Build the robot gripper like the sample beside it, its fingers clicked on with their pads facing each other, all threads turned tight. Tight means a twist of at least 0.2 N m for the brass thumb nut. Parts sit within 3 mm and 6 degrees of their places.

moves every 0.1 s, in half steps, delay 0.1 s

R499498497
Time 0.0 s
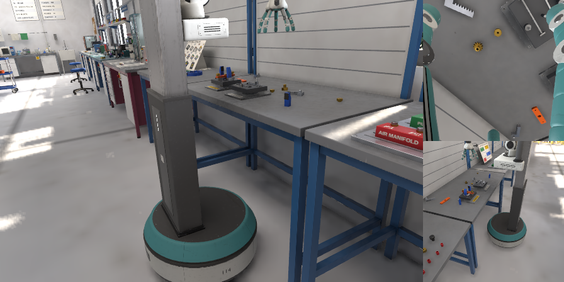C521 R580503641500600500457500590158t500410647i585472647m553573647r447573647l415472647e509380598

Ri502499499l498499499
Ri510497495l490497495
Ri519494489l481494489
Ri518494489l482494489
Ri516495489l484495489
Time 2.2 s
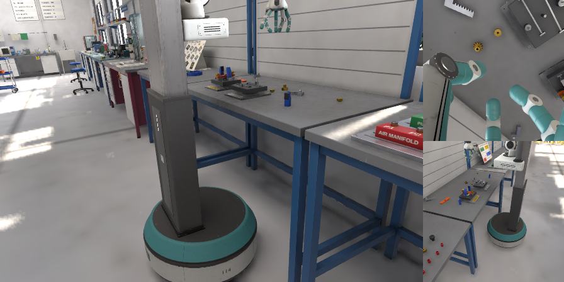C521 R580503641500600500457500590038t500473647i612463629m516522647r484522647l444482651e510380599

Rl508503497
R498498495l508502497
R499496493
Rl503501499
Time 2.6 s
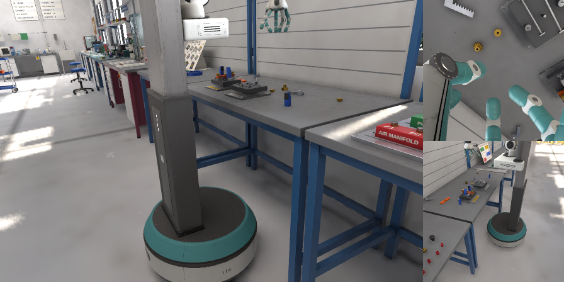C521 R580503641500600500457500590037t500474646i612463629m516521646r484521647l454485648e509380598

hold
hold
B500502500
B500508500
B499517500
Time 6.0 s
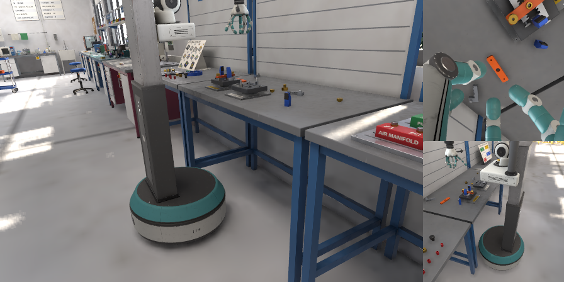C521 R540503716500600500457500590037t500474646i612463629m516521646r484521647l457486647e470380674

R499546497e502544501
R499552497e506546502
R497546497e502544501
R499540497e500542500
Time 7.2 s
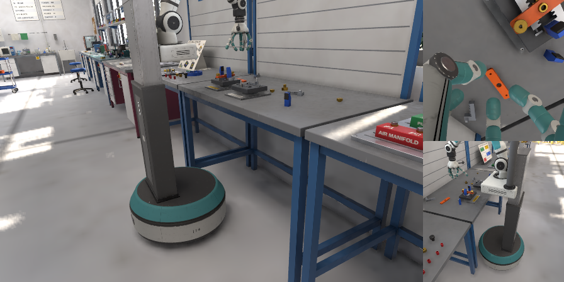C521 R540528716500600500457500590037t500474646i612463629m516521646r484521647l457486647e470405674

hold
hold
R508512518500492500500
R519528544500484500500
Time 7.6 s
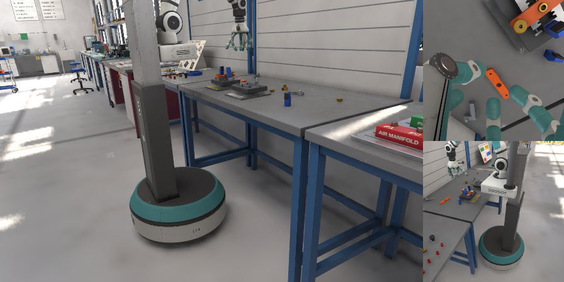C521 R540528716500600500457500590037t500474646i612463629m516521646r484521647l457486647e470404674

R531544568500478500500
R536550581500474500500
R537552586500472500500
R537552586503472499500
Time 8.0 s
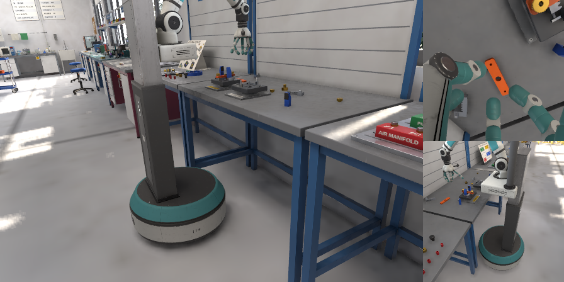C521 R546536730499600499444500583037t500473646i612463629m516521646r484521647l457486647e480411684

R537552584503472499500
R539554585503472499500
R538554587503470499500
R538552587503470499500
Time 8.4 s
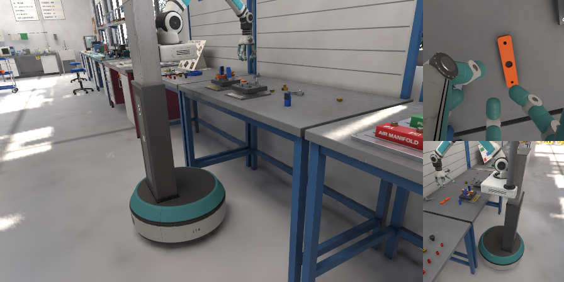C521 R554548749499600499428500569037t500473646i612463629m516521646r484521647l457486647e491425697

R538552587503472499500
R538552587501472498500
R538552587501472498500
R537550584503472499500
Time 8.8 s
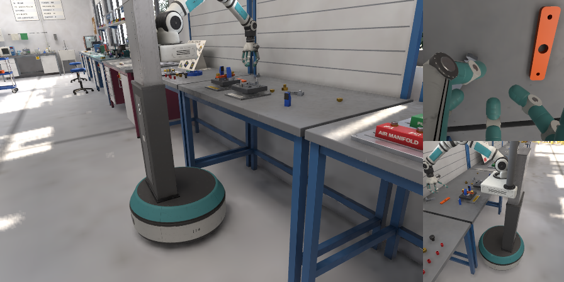C521 R563560768499600499414500552037t500473646i612463629m516521646r484521647l457486647e499443709

R531542568503476499500
R522530548503484499500
R512514524503492499500
hold
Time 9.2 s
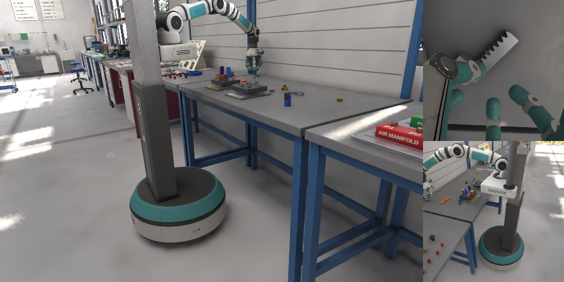C521 R570569783499600499407500536037t500473646i612463629m516521646r484521647l457486647e503465717

hold
hold
R504520500
R510542502501498498500
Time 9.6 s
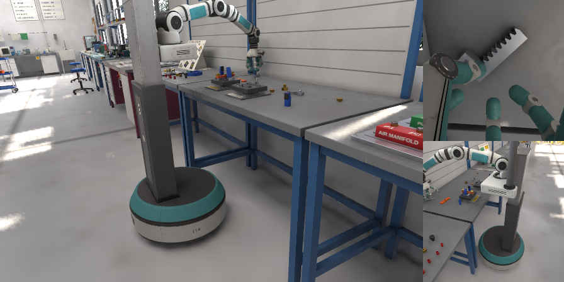C521 R570570784500600500406500535037t500473646i612463629m516521646r484521647l457486647e503467718

R508552501
R503542499
R499524497
hold
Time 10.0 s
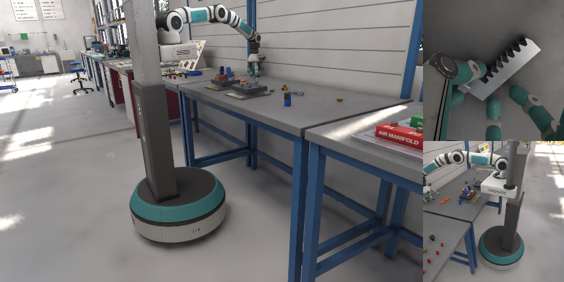C521 R572580785500600500406500534037t500474646i612463629m516521646r484521647l457486647e505476719

hold
R496502499499496502500r499501500
R496504499499492502500
R496504499499492502500r498501500
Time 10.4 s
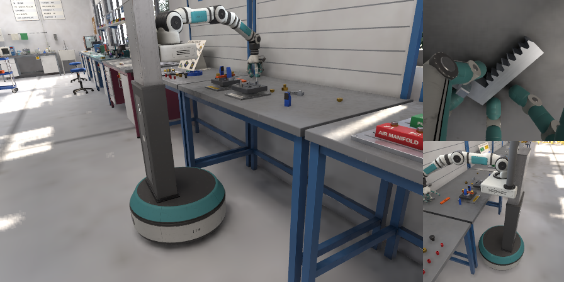C521 R572580785500600500406500533037t500474646i612463629m516521646r485521646l458486647e505477719

Rm499500501r498501501
Rt500500501r499501501l499501500
hold
Rt500504501m498498500r502498500
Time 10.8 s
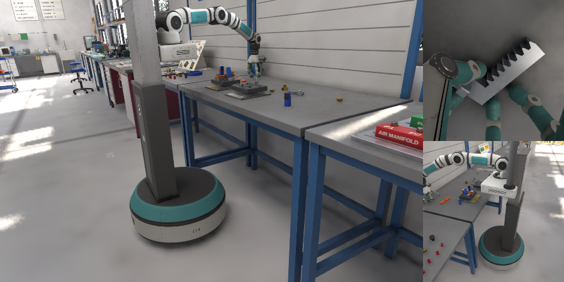C521 R572580785500600500405500530037t500474647i612463629m515521647r484521647l458485646e505478719

Rm498498500r503498500
R497504497500500500500t500505500
Rt500505500m498498500
Rt500505499m498497500
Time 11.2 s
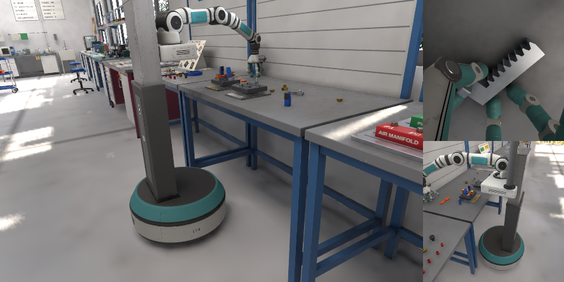C521 R572580785500600500405500530031t500477647i612463629m514519647r486520647l458486646e505478719

R494504498t500505499
Rt500505499m499497500
Rt500505499m498497500
Rt500505499
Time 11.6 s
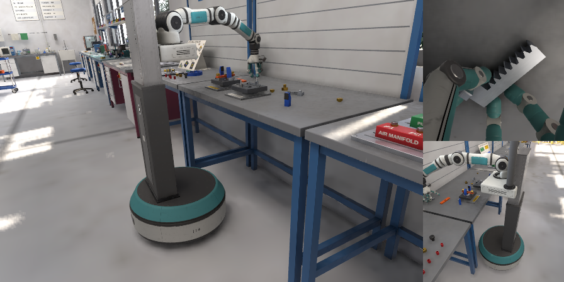C521 R572580786500600500405500530025t500482647i612463629m512516647r487519647l458486646e505478719

Rt500505499m498498500
Rt500505499m498498500
hold
hold
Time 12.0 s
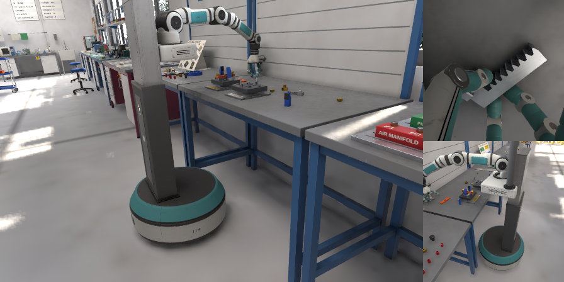C521 R572580786500600500405500530023t500485647i612463629m511515647r487520647l458486646e505478719

R494484483500508500500t500505500
R493466463500516500500t500505499
R493458432500528500500t500505499
R488468407499540502500t500505499
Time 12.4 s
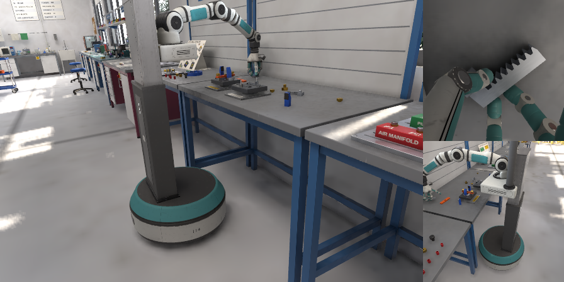C521 R571576781500600500407500538023t500486648i612463629m511517648r486521647l458486646e505471718

R484476394499546502500t500505499
R484480394497548501500t500506499
R484480394497548501500
R484482394497546501500
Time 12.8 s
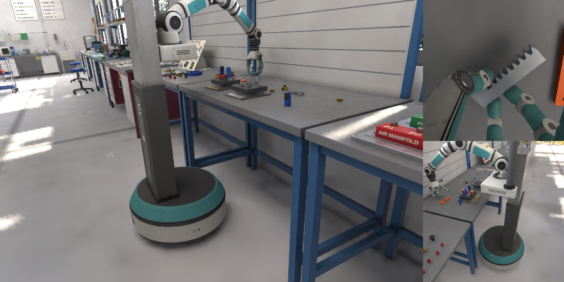C521 R568572759499600499426500567023t500487650i612463629m511517648r486521647l458486646e505451708

R485480393497546503500
R485480393497546503500
R486482395497548501500
R486482395497548501500
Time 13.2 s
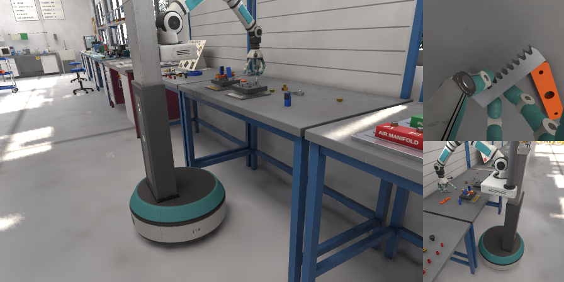C521 R565568736498600499453500588023t500487650i612463629m511517648r486521647l458486646e504438698

R486480395497546501500
R486480395497546501500
R484482394497546501500
R484482394497546501500
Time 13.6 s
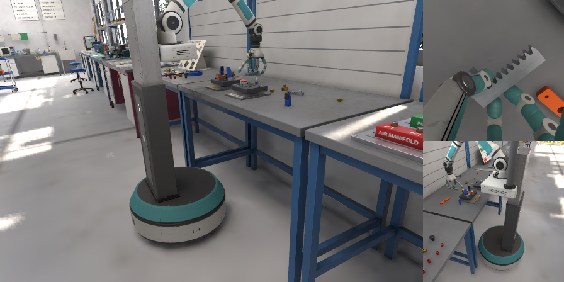C521 R562565714497600499487501599023t500487650i612463629m511517648r486521647l458486646e502428686

R486482395497546501500
R486482395496548500500
R486482395495548502500
R484482396495546502500
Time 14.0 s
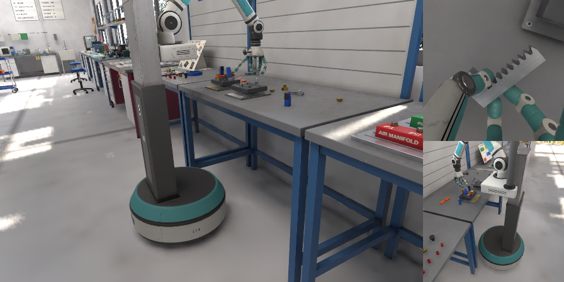C521 R559561692496600498522503598023t500487650i612463629m511517648r486521647l458486646e499422675

R484482394496546500500
R486480395496546500500
R486480395496546500500
R485482397496546500500
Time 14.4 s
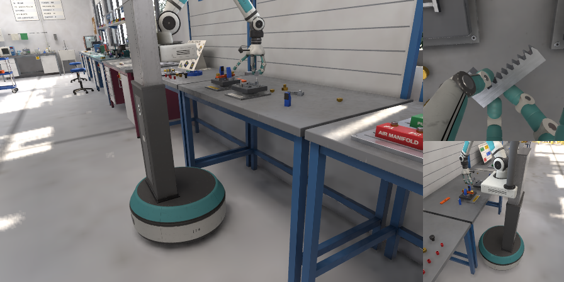C521 R556557669494600497554505584023t500487650i612463629m511517648r486521647l458486646e496417665

R484482396496546500500
R484482396496546500500
R486486395496546500500
R487492400496546500500
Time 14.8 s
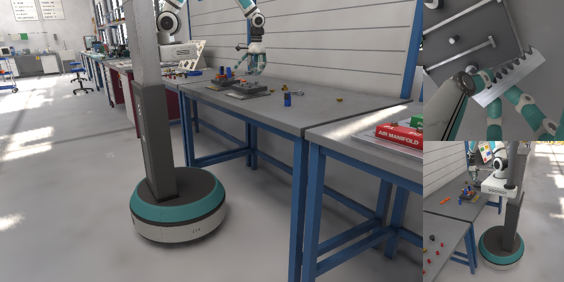C521 R553554647493600497579507560023t500487650i612463629m511517648r486521647l458486646e492414655

R488508422496536500500
R492522449496522499500
R494520476498510499500
hold
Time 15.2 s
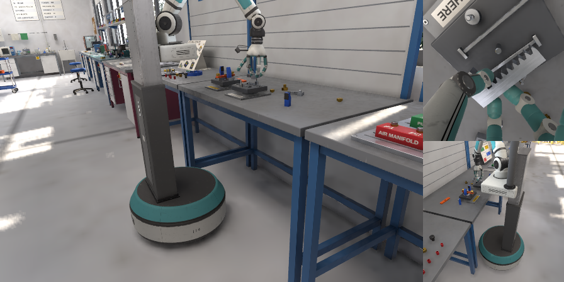C521 R552557632493600497591508540023t500487650i612463629m511517648r486521647l458486646e493415647

hold
R497498501498500499500
R498498499
hold
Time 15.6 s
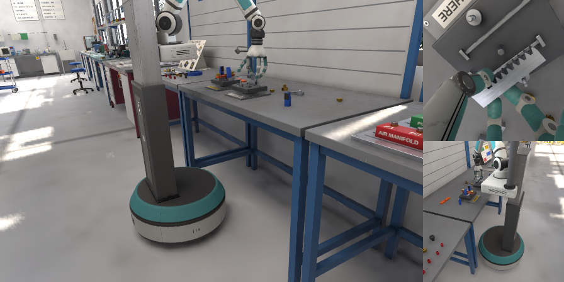C521 R551557632493600496591508540023t500487650i612463629m511517648r486521647l458486646e493415647

hold
hold
R497498501
R499498504
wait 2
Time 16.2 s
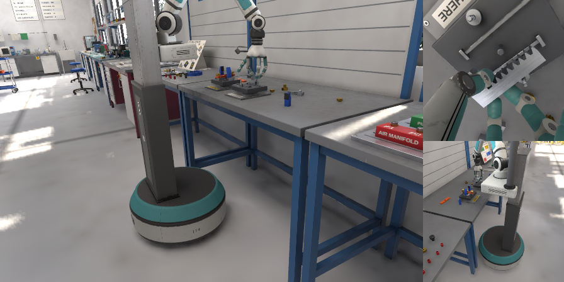C521 R551557633493600496591508540023t500487650i612463629m511517648r486521647l458486646e493415647

hold
Rt500504497l493498501
Rm499497499
Rl493498501
Rt500508495l493498501
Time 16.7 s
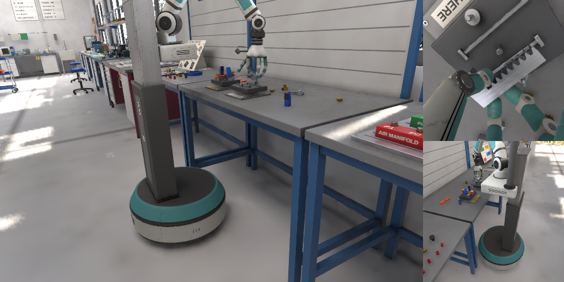C521 R551557633493600496591508540023t500487649i612463629m511517648r486521647l453485647e493415647

Rt500511494m499497499l493498500
Rt500512493l493498500
Rm499497499l493498500
Rt500510495l493498500
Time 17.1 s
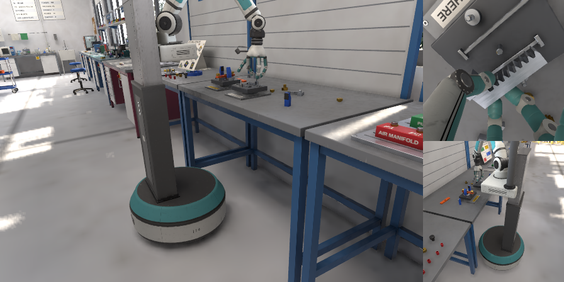C521 R551557633493600496591508540023t500490647i612463629m510520649r486523648l446482648e493415647

Rt500508497l493498500
Rt500506498m499496499l493498500
hold
hold
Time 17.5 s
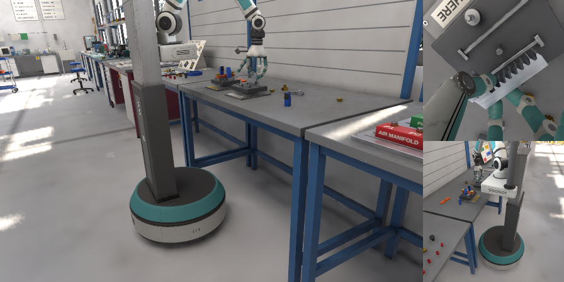C521 R551557633493600496591508540024t500492647i612463629m510522650r486524648l438480648e493415647

hold
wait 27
R493510491514502493500
R490520483525504486500
R492524484520504489500
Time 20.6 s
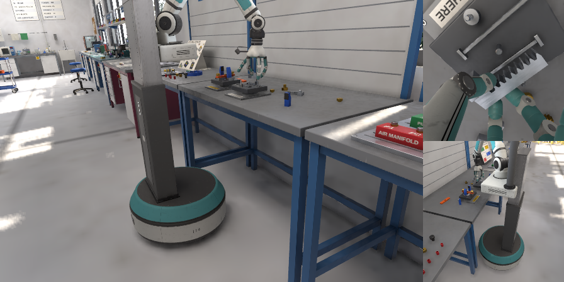C521 R551558633494600500592505540024t500492647i612463629m510522650r486524648l435479648e493416646

R496524494
R500522500
R499518502
R498512499
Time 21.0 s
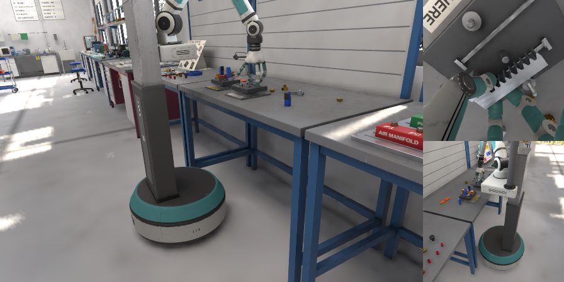C521 R551564631499600509592498538024t500492647i612463629m510522650r486524648l435479648e495418642

R498510499
R498508499
R497506501
R497502501
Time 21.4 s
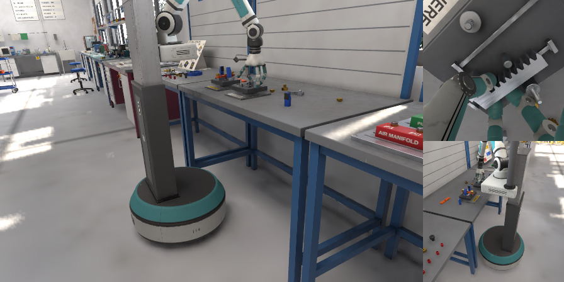C521 R551567631499600508592497538024t500492647i612463629m510522650r486524648l435479648e497419641

hold
hold
Rt500490499i501500500m498491496r506487498l454485483
R498500499500498500500t500484498m500492495r504488497l453485482
Rt500480498i500500501m503495495r502490497l467489486
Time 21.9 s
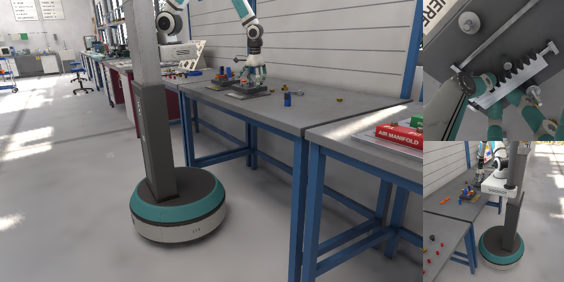C521 R551567631499600508592497538025t500490647i613463629m510522650r486523649l425476648e497420641

Rt500484498m504496495r501492496l487495490
Rt500490499m504497496r501493496l494498495
R492492499t500494500m502496498r503491496
R494466498t500505500i499501501m498495499r504491496l501500500
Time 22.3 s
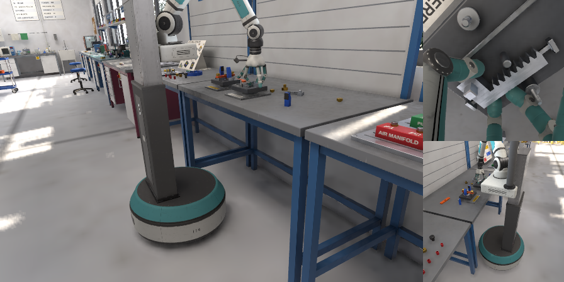C521 R551567631500600508592497539036t500469644i613463629m513519645r487520648l389464631e497420641

R506440496500498500500t500511498i496502504m495493498r506489495l504501504
R545440490498490499500t500513497i493502506m495494498r505492496l506502505
R588460484496480499500r502498498l506502505
R612490478496476499500t500504499i494502505r500500499l506502505
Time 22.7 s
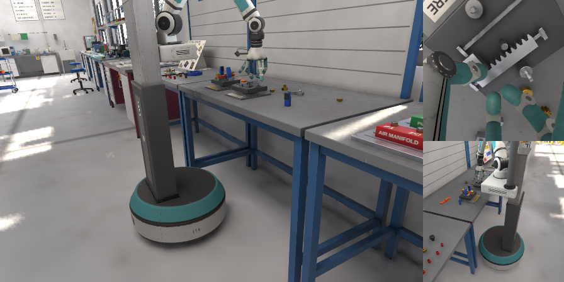C521 R555557630500600508591497542019t500477643i610465632m510513643r492511643l391464632e493416642

R617512476494474498500t500494504i506498495m505507504r493509504l494498495
R616524475494474498500t500496505
R615526477494474498500t500496502i506498495m503504502r497504502l495498495
R613530477494476498500t500500501i503499497m502503501r498503501l497499497
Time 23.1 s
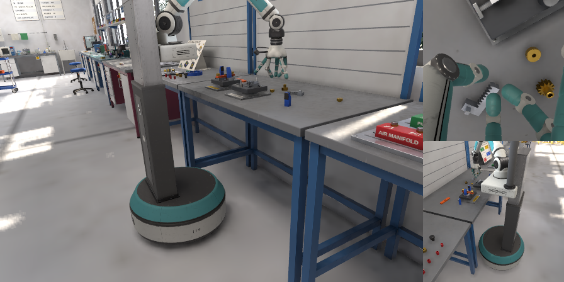C521 R580559625499600504581498558026t500476645i610464632m512516645r488516645l390464632e506428641

R609534477494478498500
R582542484497482497500
R551544490497488497500
R521528496
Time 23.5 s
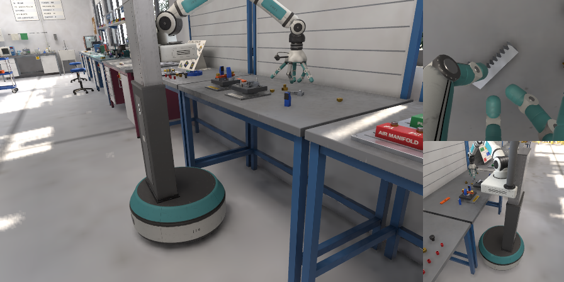C521 R602566620499600501571500571030t500476646i612463629m513518646r487518646l387463629e519448639

hold
hold
hold
R503520499t500498500m501502500r499502500
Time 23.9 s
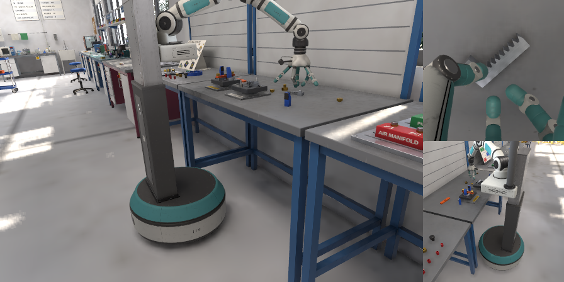C521 R605570620500600500569500572030t500476646i613463629m514518646r486518646l387463629e522452639

R508540497498498499500t500497500m502503500r498503500
R505548498
R502540501
R497524501501500498500
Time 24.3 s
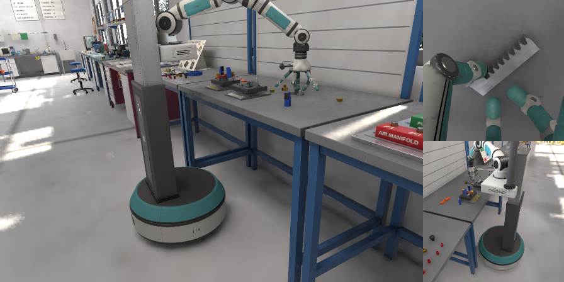C521 R607577619500600499568501573035t500474646i613463629m515521646r485521646l387463629e524458638

hold
hold
hold
Rt500504501m498498500r502498500
hold
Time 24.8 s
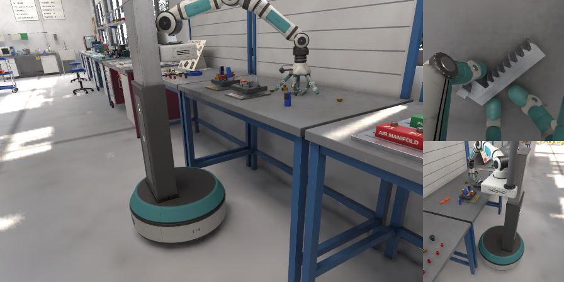C521 R607580619500600500568500573036t500474646i613463629m515521646r485521646l387463629e524460638

Rr502498500
Rr502497500
hold
Rr501497500
Rr502497500
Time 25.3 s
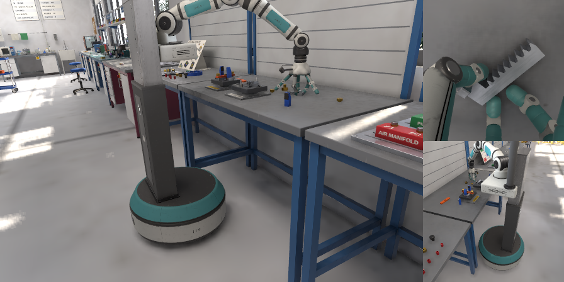C521 R607580619500600500568500573029t500478647i613463629m514519646r487518646l387463629e524460638

hold
Rr502498500
Rr502498500
Rr502498500
Rr502497500
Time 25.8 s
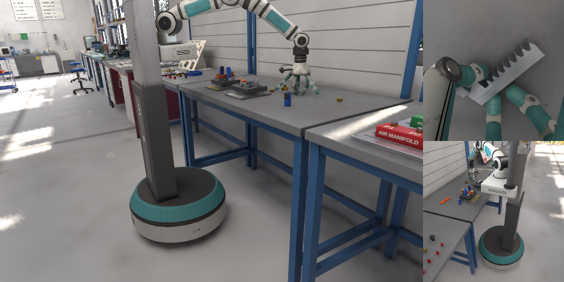C521 R607580619500600500568500573027t500478647i613463629m513519646r490515647l387463629e524460638

R497496501
R495472502500508500500r501497500
R486444503501518498500r501497500
R468430509501544498500t500502500r501497500
R449436514503568499500r502497500
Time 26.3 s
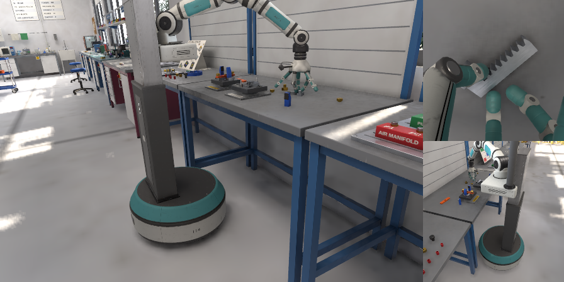C521 R606575620501600500573500569025t500478647i613463629m513519646r491512647l387463629e523455638

R441452519503580499500
R439466518503584499500r502498500
R441474517502584501500r502498499
R441476517502582501500
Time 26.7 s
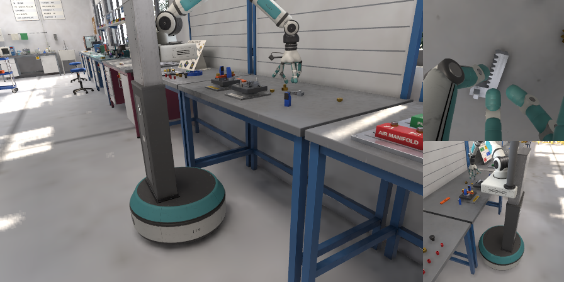C521 R594565623502600501598498520021t500479647i613463629m513519646r493509647l387463629e515439640

R439478517502582501500r502498499
R439478517503584499500r502498499
R439478517504584500500
R439480517504584500500r501499500
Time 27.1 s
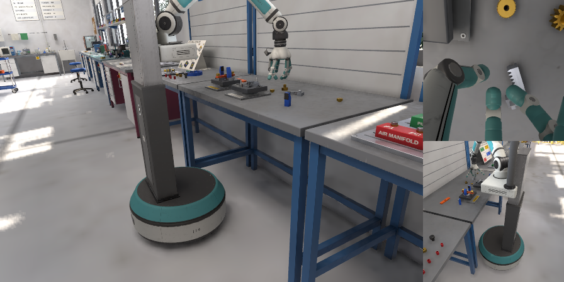C521 R582560626503600501591498459019t500479647i613463629m513519646r495507646l387463629e507428642

R441480517504584500500
R441478517504584500500r500500501
R439478517506582502500
R439480517506582502500
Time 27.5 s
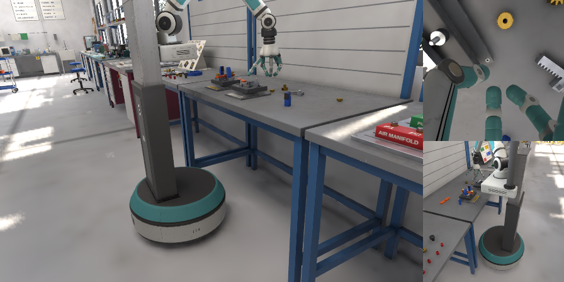C521 R569556630504600502550499413019t500479647i613463629m513519646r496507646l387463629e498419644

R441480517504584500500
R441478517504584500500
R439480517506584502500
R439484517506584502500
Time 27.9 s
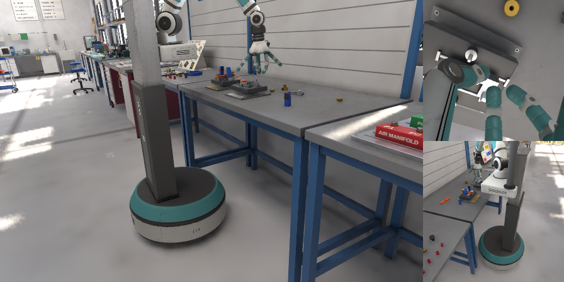C521 R557552634505600502490503401019t500479647i613463629m513519646r495507647l387463629e488412647

R439490517506582500500
R441498517506582500500
R442516515508582501500
R446534515508578501500
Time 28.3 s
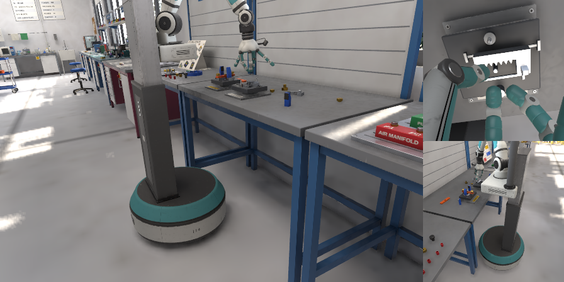C521 R544550638507600503435507425019t500479647i613463629m513519646r495507647l387463629e479407649

R459548510506554502500
R479552504502530501500
R491536501
R497512501500502500500
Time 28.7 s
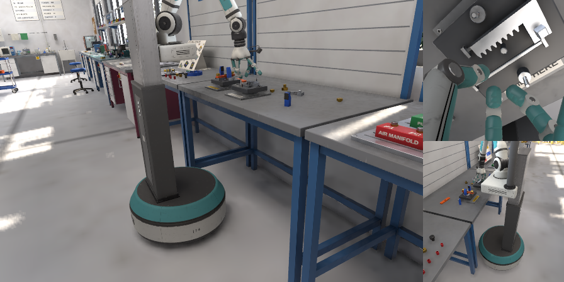C521 R536559640508600504410509458019t500479647i613463629m513519646r495507647l387463629e482408648

hold
R498498499
R501494498500498500500t500501500m498496501r493509500
R508470497500488500500t500498500m500499501r491512500
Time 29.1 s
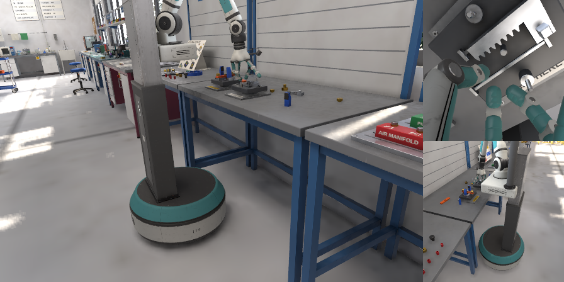C521 R536561640508600504409509459019t500479647i613463629m513519646r495507647l387463629e483409648

R517446494498474499500t500494499m502503500r490513500
R535448488496448499500r493509500
R550466483494426500500
R559488481494416500500
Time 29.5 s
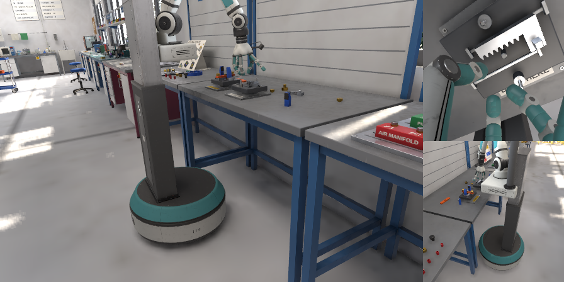C521 R540552639507600504420508441033t500475647i613463629m514520646r486519646l387463629e479407649

R561500482494414500500
R559510481494414498500
R559514483494414498500
R559518483494414498500
